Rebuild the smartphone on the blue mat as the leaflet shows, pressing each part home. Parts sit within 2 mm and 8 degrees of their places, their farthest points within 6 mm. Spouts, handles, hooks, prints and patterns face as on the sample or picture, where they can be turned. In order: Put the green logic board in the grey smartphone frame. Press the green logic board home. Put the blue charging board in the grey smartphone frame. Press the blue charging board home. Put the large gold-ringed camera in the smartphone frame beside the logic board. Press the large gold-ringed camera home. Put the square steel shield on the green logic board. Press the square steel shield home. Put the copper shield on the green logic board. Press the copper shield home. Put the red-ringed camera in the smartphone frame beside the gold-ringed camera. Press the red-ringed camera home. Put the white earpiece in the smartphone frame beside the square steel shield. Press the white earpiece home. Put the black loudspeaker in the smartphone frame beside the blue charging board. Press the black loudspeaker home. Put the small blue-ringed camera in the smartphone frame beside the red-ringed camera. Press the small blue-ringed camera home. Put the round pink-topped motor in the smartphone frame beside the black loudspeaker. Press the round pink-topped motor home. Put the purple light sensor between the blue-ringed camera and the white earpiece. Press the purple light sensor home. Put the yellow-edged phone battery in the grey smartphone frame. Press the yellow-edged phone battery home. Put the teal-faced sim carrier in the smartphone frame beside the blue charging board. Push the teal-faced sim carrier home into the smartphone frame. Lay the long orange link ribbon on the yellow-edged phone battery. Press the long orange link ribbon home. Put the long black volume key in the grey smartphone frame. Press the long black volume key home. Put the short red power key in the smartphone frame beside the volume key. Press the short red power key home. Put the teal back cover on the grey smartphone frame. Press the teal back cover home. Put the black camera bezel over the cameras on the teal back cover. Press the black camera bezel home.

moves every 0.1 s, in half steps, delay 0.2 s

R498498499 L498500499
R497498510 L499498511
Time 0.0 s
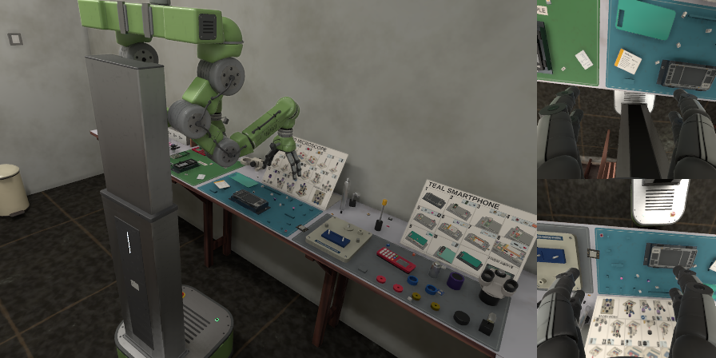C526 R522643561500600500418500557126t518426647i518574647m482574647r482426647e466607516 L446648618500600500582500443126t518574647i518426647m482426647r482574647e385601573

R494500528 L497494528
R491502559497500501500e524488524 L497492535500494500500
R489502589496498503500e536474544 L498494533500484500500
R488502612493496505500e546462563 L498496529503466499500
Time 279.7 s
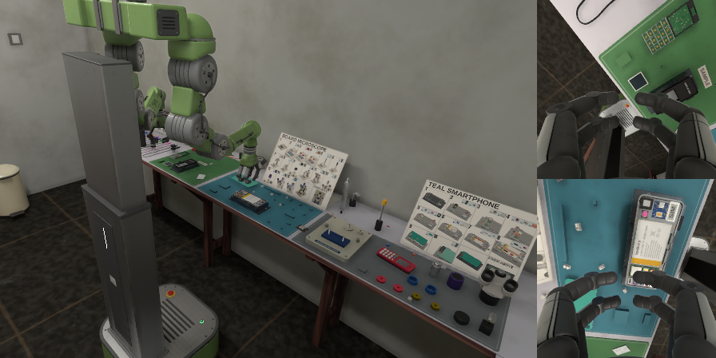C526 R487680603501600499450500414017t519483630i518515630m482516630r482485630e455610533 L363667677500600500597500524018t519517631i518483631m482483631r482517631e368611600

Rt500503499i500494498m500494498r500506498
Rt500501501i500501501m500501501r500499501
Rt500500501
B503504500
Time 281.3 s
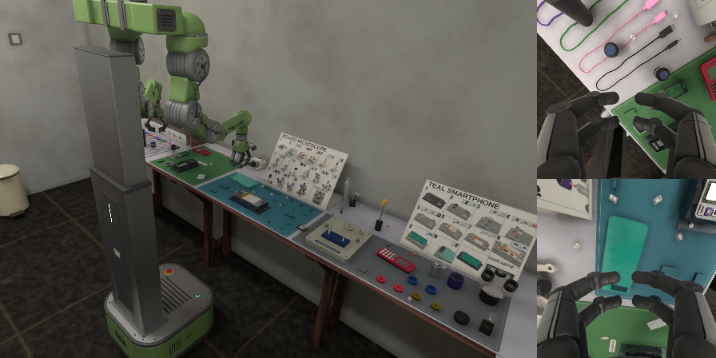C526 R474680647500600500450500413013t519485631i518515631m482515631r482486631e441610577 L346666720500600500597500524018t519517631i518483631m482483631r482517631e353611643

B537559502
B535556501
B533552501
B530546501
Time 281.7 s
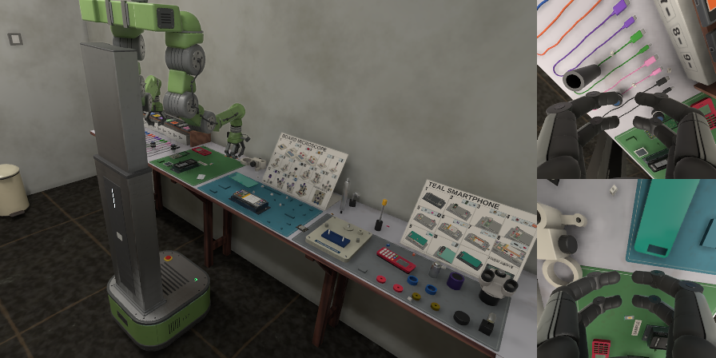C526 R464680677500600500450500413013t519485631i518515631m482515631r482486631e433610606 L337666749500600500597500524018t519517631i518483631m482483631r482517631e344611672

B526540501
B521533500
B516526500
B511518500
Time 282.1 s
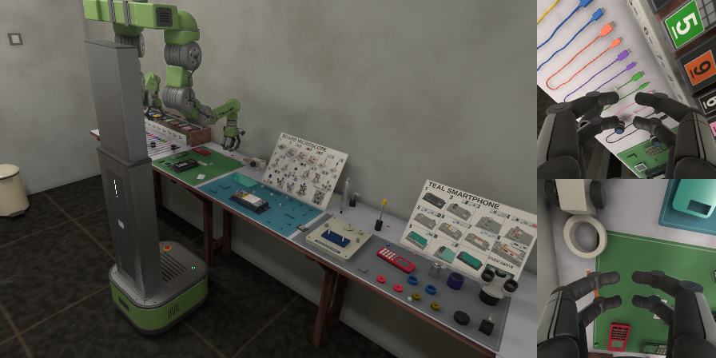C526 R457680699500600500451500413013t519485631i518515631m482515631r482486631e426610628 L329666771500600499597500525018t519517631i518483631m482483631r482517631e337611694

B506509501
hold
hold
hold
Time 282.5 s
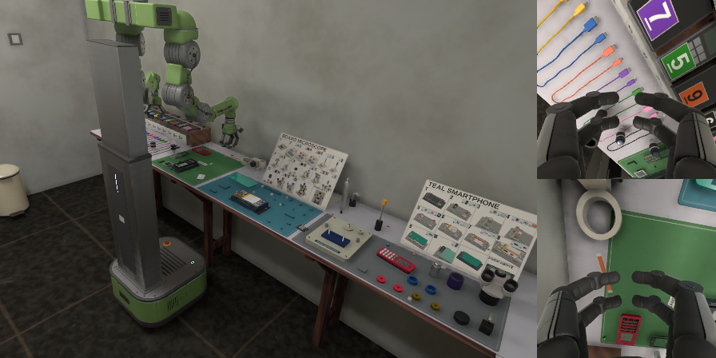C526 R454680708500600500451500413013t519485631i518515631m482515631r482486631e423610637 L326666780500600499597500525018t519517631i518483631m482483631r482517631e334611703

hold
hold
hold
hold
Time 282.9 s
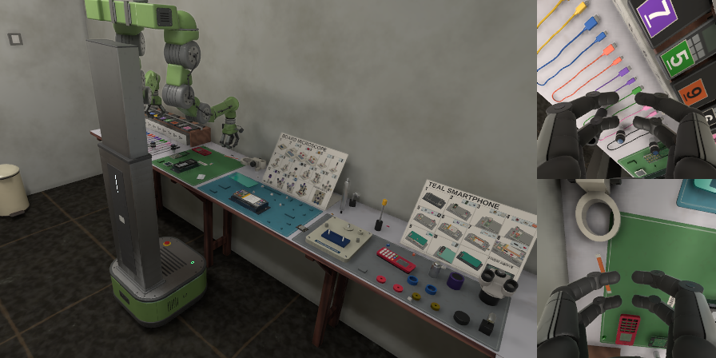C526 R455680707500600500451500413013t519485631i518515631m482515631r482486631e423610637 L327665779500600500597500525018t519517631i518483631m482483631r482517631e334611703

hold
hold
hold
R498504508
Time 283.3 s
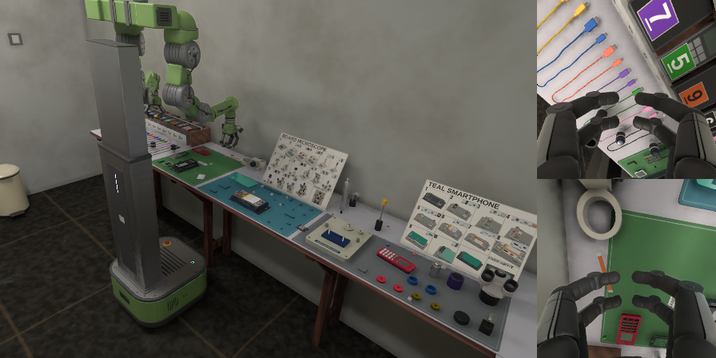C526 R454680708500600500451500413013t519485631i518515631m482515631r482486631e423610637 L326666780500600500597500525018t519517631i518483631m482483631r482517631e334611703

R495514522
R492528541500492500500
R489542551500486500500
R489546551502482501500
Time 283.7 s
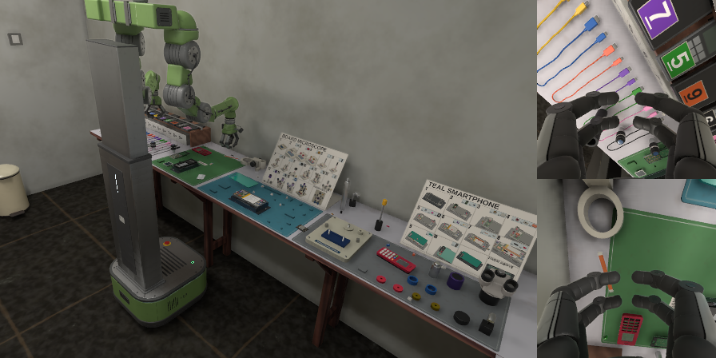C526 R454681710500600500451500413013t519485631i518515631m482515631r482486631e423610639 L326666779500600500597500525018t519517631i518483631m482483631r482517631e334611703

R490546544502482501500
R494540533502486501500
R496532520
R496520507
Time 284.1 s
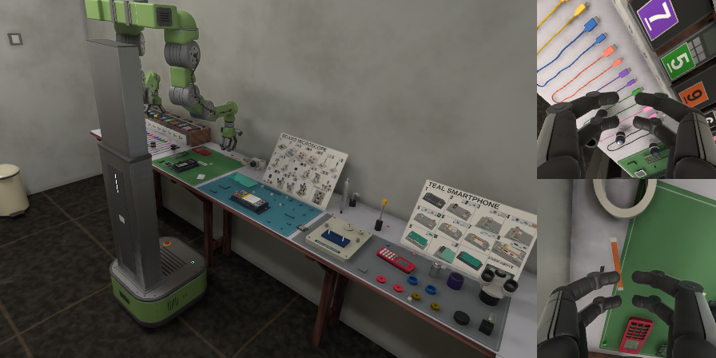C526 R452690720500600499461499408013t519485631i518515631m482515631r482486631e426610650 L326666779500600500597500525018t519517631i518483631m482483631r482517631e334611703

R498512499
R501508498
R502506496
hold
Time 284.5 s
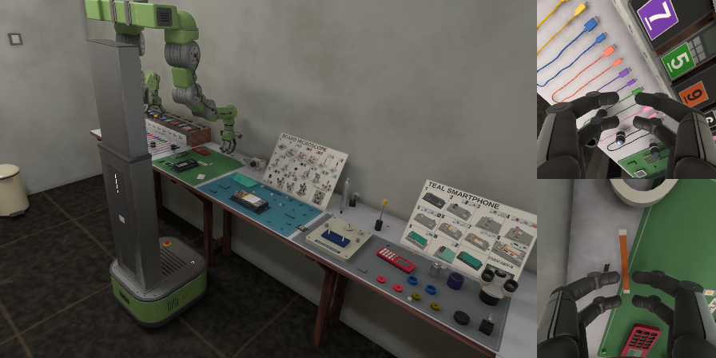C526 R451695723500600500464500407013t519485631i518515631m482515631r482486631e426610654 L326666779500600500597500525018t519517631i518483631m482483631r482517631e334611703

hold
hold
hold
hold
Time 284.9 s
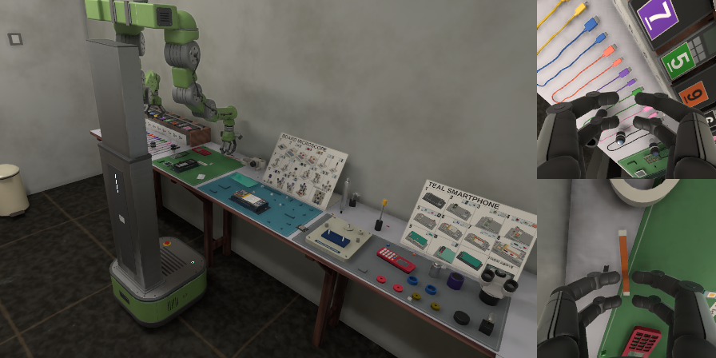C526 R451696723500600500463500407013t519485631i518515631m482515631r482486631e427610654 L326666779500600500597500525018t519517631i518483631m482483631r482517631e334611703

R499482497500504500500t500498500i500502500m500502500r500498500
R498466495500514500500
R496458491502530501500
R491460484501544503500
R485472476501552503500
R479488471501556503500
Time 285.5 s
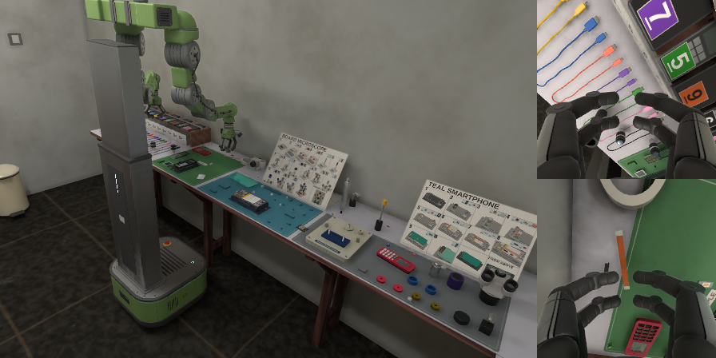C526 R451691723500600501454500411017t519483631i518516631m482516631r482484631e426610651 L326666779500600500597500525018t519517631i518483631m482483631r482517631e334611703

R476498465503562504500
R473498461504572502500
R472500458504576502500
R472500458504578502500
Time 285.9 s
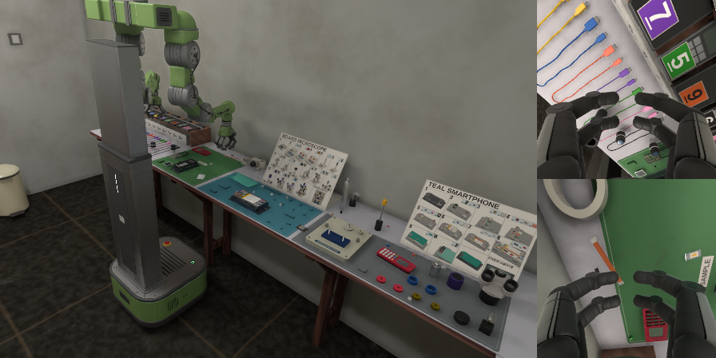C526 R447687718498600503423500436017t519483631i518516631m482517631r482484631e423612644 L326666779500600500597500525018t519517631i518483631m482483631r482517631e334611703

R472502458504578502500
R472504458504578502500
R471508457504576500500
R470510459504572500500
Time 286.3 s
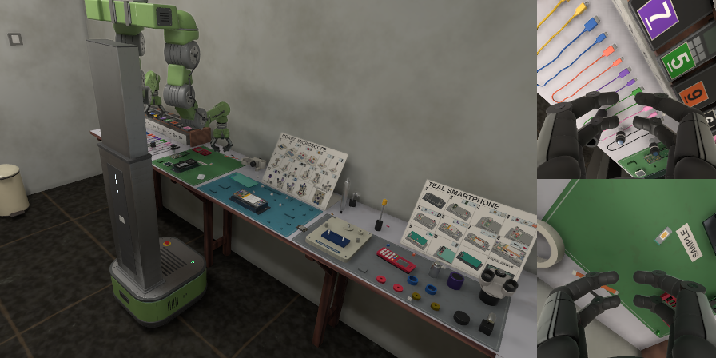C526 R441687710500600506401501485017t519483631i518516631m482517631r482484631e418616632 L326666779500600500597500525018t519517631i518483631m482483631r482517631e334611703

R471512460503564499500
R474516464503554499500
R481524472502536501500
R489530483502522501500
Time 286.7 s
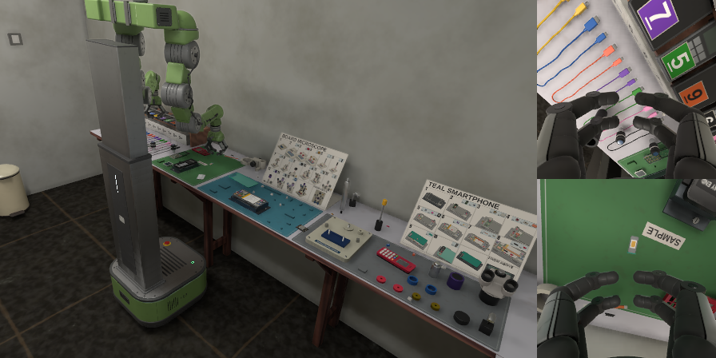C526 R435689702504600508406501535017t519483631i518516631m482517631r482484631e414619622 L326666779500600500597500525018t519517631i518483631m482483631r482517631e334611703

R496526491500510500500
R499516497
R501508498
hold
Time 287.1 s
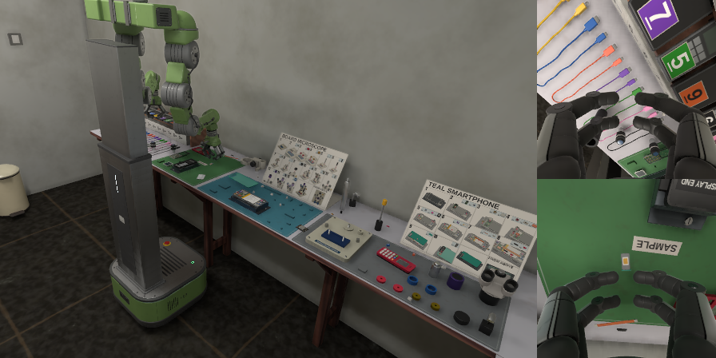C526 R433695698506600508415500552017t519483631i518516631m482517631r482484631e413620618 L326666779500600500597500525018t519517631i518483631m482483631r482517631e334611703

R499502497
hold
hold
hold
